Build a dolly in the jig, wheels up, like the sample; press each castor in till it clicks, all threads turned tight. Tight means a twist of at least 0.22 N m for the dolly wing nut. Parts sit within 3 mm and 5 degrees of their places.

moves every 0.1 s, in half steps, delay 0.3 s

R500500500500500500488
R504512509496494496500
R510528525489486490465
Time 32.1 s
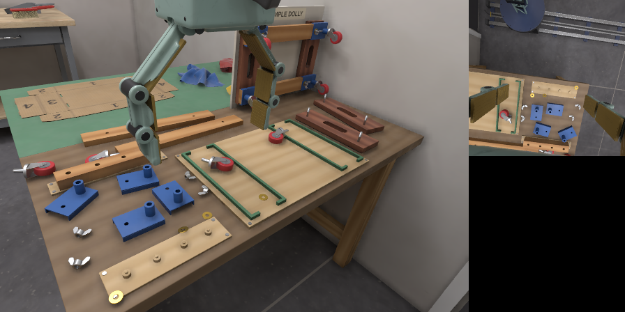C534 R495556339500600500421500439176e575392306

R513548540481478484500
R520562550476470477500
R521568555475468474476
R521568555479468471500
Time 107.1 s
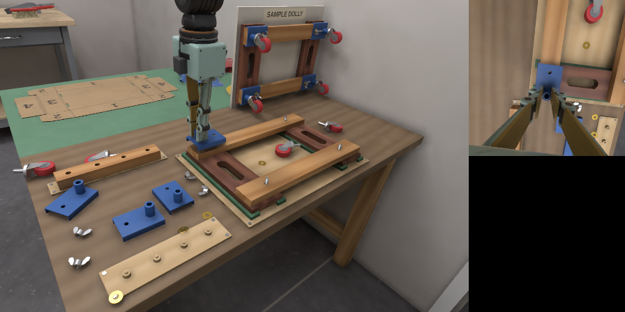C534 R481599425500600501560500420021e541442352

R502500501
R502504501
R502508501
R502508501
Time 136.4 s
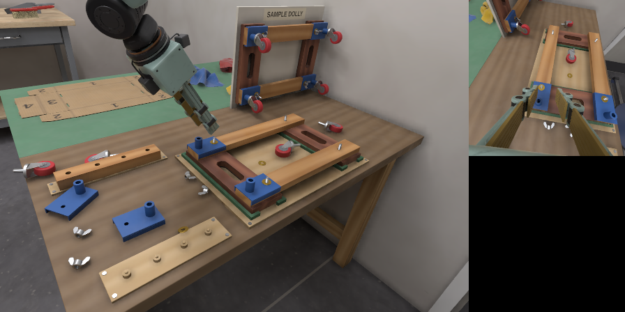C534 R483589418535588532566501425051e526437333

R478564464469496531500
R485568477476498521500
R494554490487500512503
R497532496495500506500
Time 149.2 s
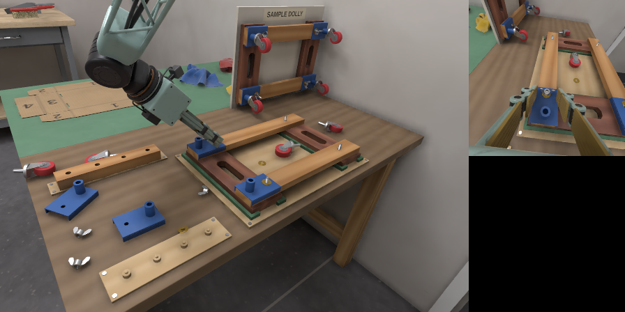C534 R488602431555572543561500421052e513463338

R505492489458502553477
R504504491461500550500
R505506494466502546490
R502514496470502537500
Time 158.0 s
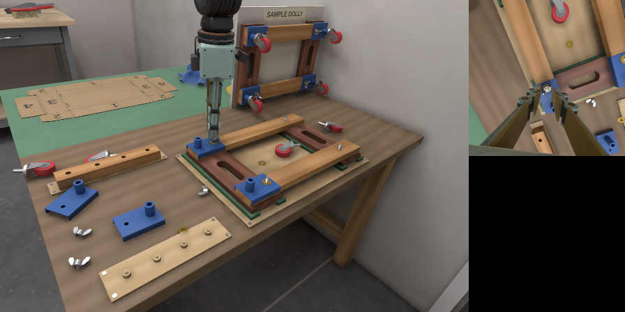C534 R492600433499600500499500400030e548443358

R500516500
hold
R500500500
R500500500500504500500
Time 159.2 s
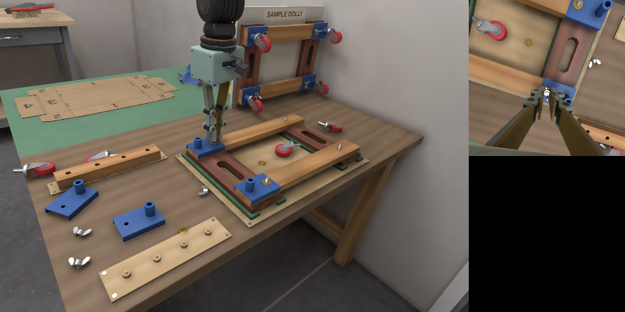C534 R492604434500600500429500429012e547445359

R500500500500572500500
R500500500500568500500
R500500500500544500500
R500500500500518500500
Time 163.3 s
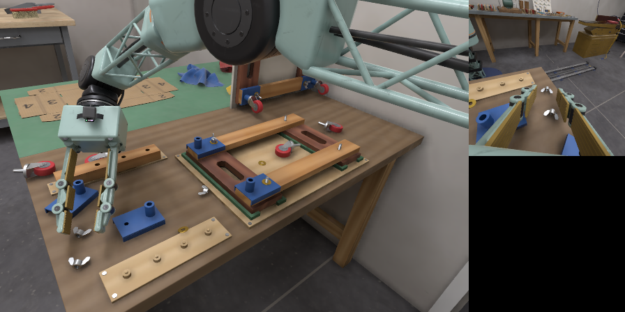C534 R432613346508557418401500490053e506511348

R504516475
R501510489
hold
hold
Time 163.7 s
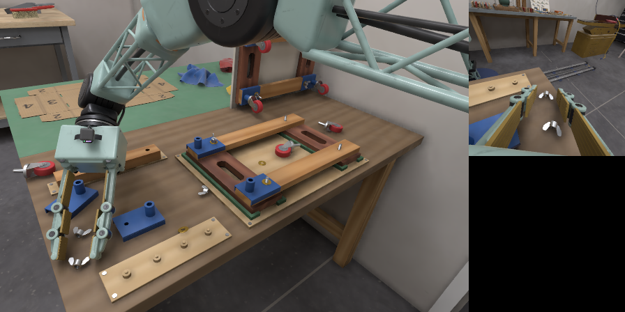C534 R433619338507557418400500491053e505507345

hold
R500500500500500500474
hold
hold
hold
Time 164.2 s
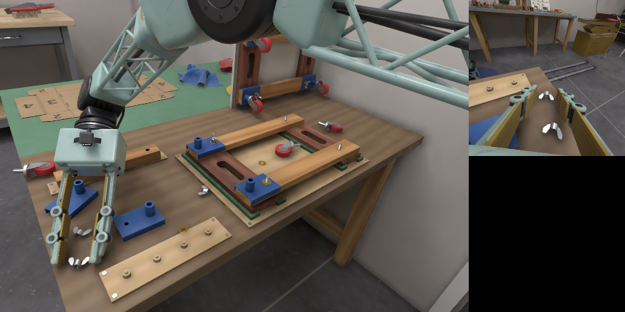C534 R433620337507557418400500491053e504506345

hold
hold
hold
hold
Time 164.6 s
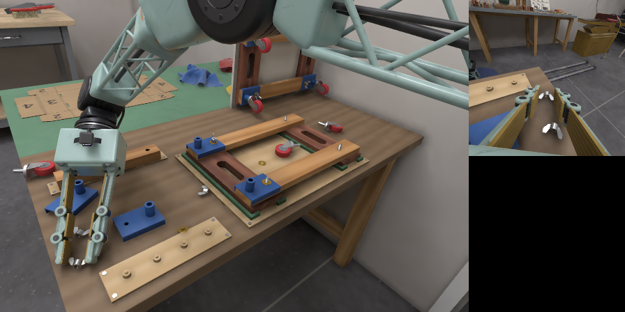C534 R433620337507557418400500491037e504506345

R500476500
R502446501
R508414506504494500500
R517400511509486500500
R538408522519470503500
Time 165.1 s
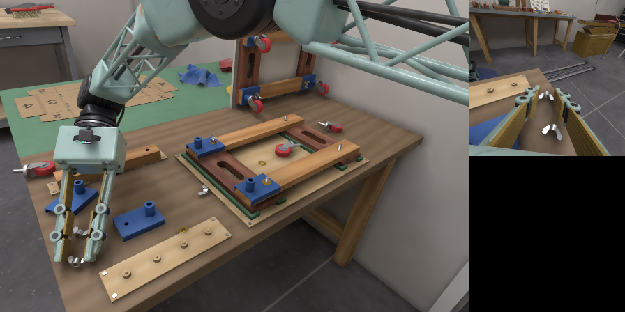C534 R433616337507557418400500491037e504505345

R562428533527454505500
R571458540532444507500
R576484545533438510500
R576498545534438513500
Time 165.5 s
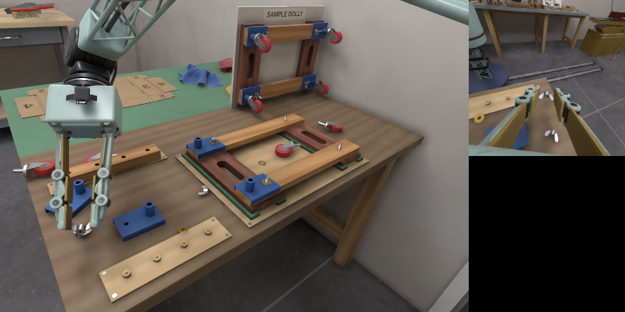C534 R441595342518567428404497473037e507479340

R576500545534440517500
R576500545534440522500
R573498546530440524500
R571498545527442527500
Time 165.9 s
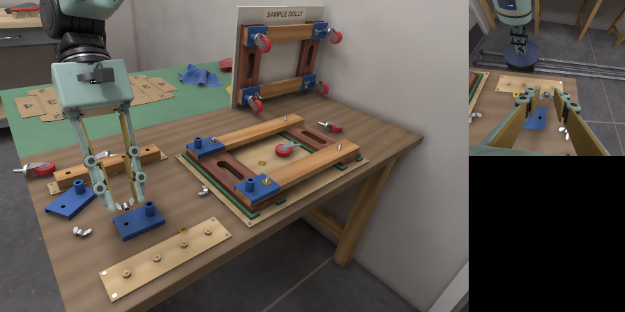C534 R458594351534584457424497435037e510458331

R572498543521444529500
R574498544518444531500
R574498544512444533500
R568496539509448531500
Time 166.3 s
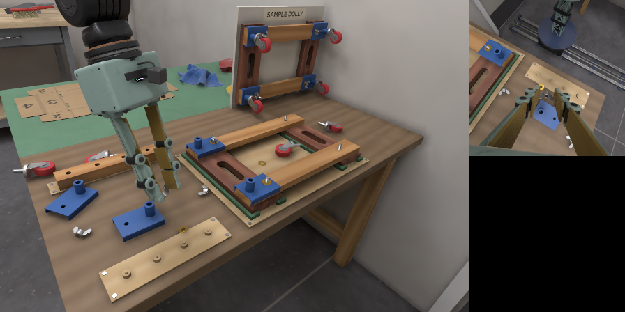C534 R474594361527595486459498409037e522433323

R561496535506454528500
R554498531502460523500
R545500527499466520500
R539500524495468518500
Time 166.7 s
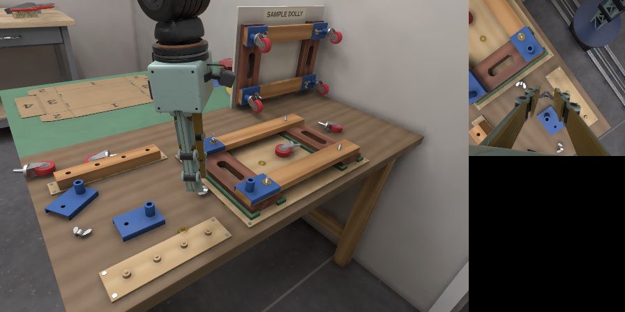C534 R489594369505600500498500400037e539415323

R537498521496472516500
R536500522496474516500
R535500520495474515500
R535500520495472515500
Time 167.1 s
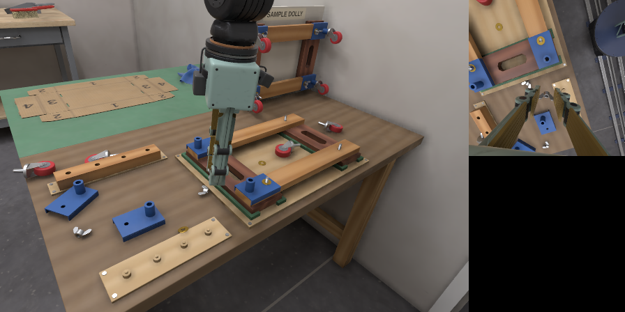C534 R497594374492600498520500402037e548411328

R537500521492472516500
R541500521489470517500
R546500525488466519500
R553500529485460521500
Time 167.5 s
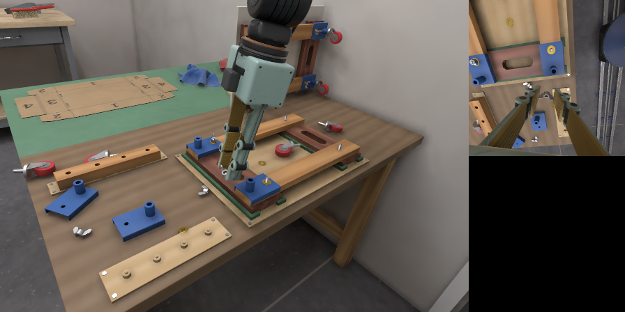C534 R506594379480598491542500409037e560411337

R559502534481454524500
R564508537478450522500
R569520537474448521500
R556532531478458516500
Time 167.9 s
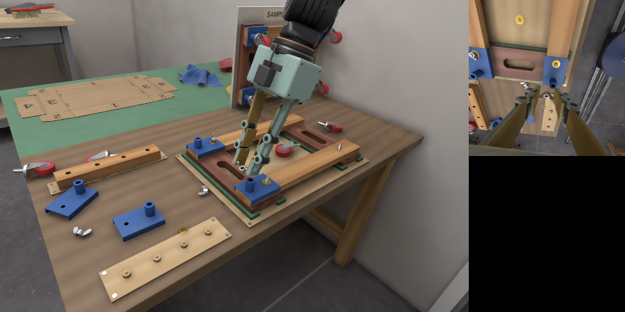C534 R517593385471592474567500426037e573416351

R538540519486474511500
R517532506494488504500
hold
hold
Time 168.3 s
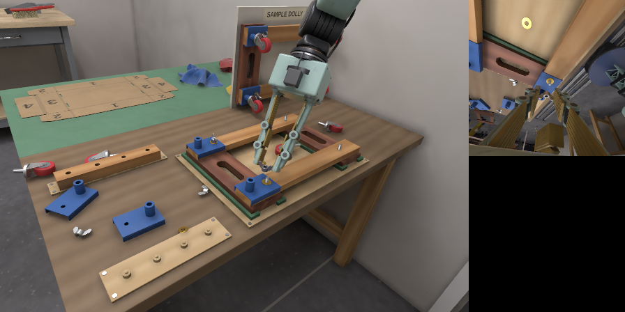C534 R529599392470582451586500449037e580434370

hold
hold
R502504501
R503506504
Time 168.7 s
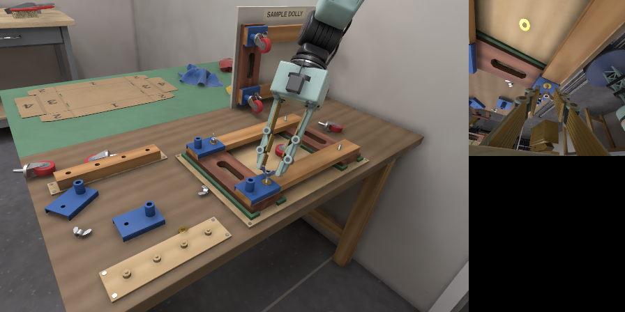C534 R529601392471582450587500450037e579435371

R501510503
R500510500
R500510500
R500510500
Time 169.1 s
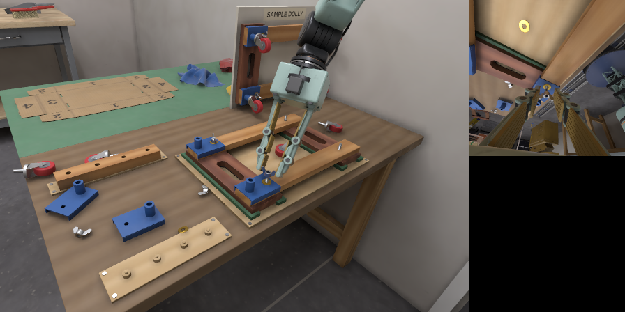C534 R530602392471582450587500450037e579436371

R499510502
R500510500
R500508500
R500504500
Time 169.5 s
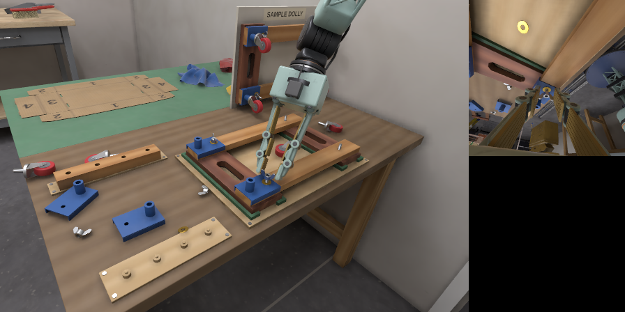C534 R530605392471582450587500450037e579438372

R500500500
hold
hold
hold
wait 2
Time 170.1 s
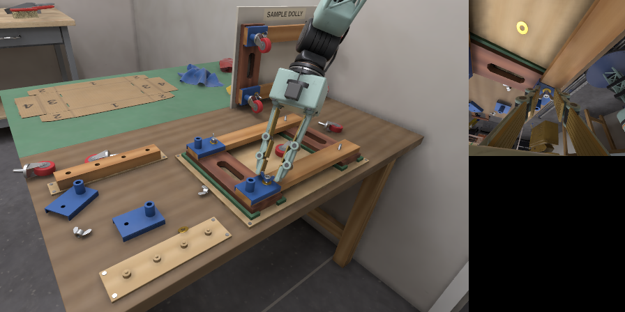C534 R530605392472582450587500450037e579439373

R500500500500498500515
hold
hold
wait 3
R500478500503502499500
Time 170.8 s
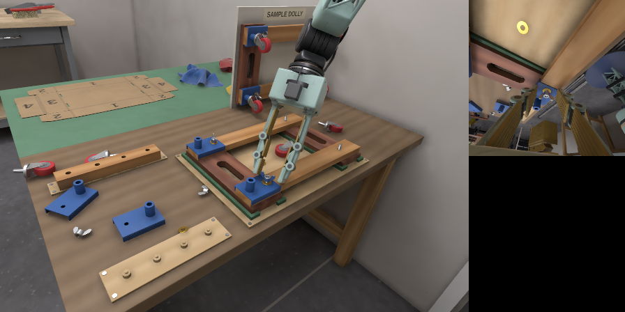C534 R530605392472582450587500451052e579439373

R499456502506506496482
R496452504520516488500
R492468507534526477466
R489480504537528471500
R491492504536528469500
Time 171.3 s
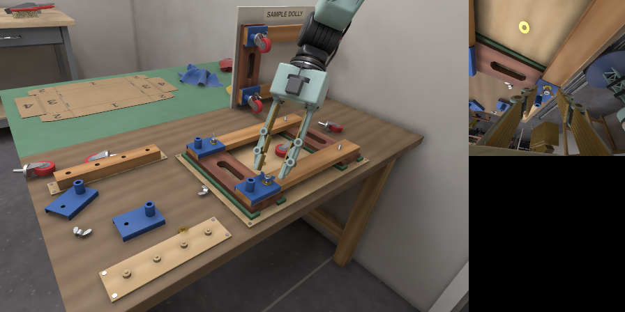C534 R530599393472584454585500447051e579429366

R492502507530524471490
R491504504527520473500
R493508505523518476491
R494518504517516479500
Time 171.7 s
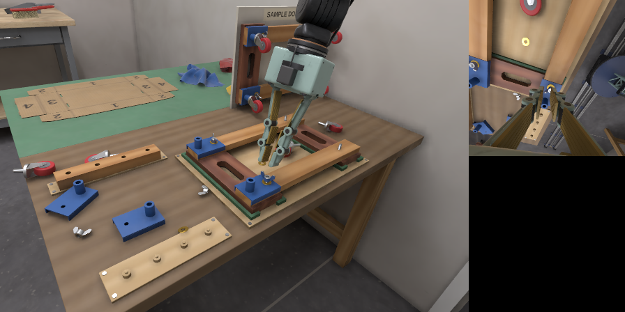C534 R528596394481596479574500432018e574417353

R501522503513512482500
R519530498
R535528488504502497500
R539518475
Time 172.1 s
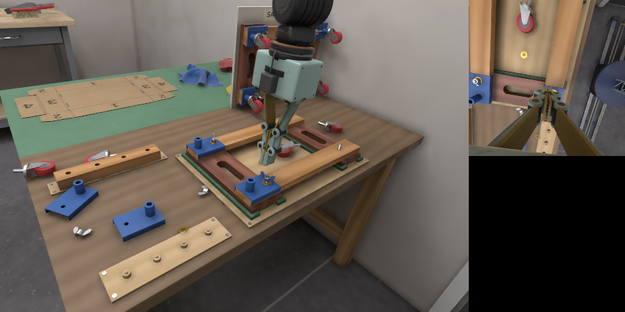C534 R527598395497600497562500422000e564415344

R526506462
R507500454
R491500455
R473500460
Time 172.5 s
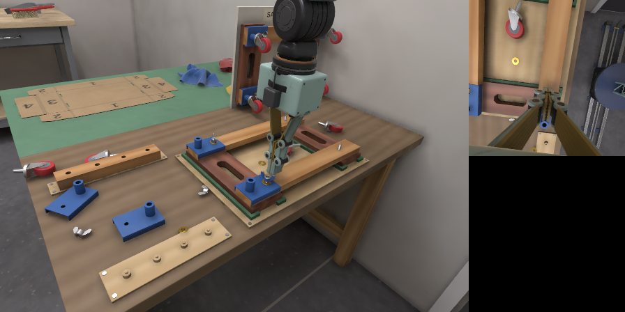C534 R533603391499600500560500420000e565414344

R462500470
R453500487
R453500508498500499500
R460500527
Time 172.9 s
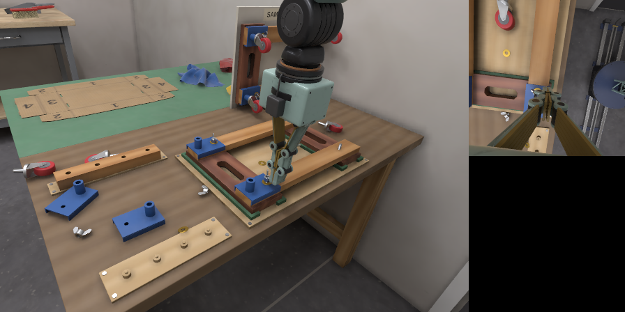C534 R530603382499600501560501420000e560412339

R469500538
R488502546
R510502547
R526500542
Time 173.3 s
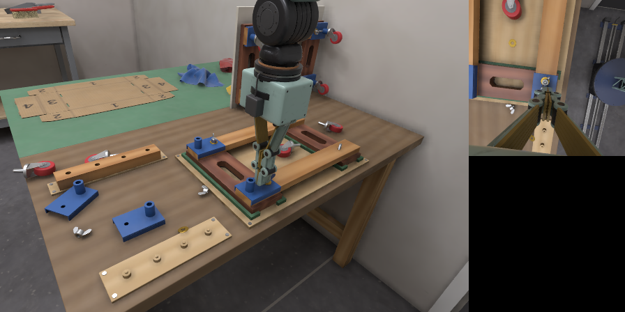C534 R521603385501600500560499420000e556416340

R538498531
R547500513
R547500495
R540500478
